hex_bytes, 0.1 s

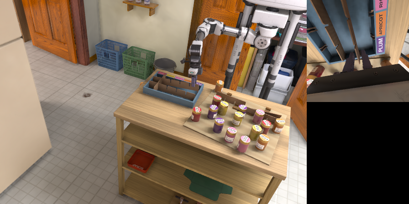R 305 850 1330, 10 99 -4, 42 0 91, 22. Base. Camera 1783, 4 60 80, 100 -6 0

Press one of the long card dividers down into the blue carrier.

800800800800800800FFF800800800
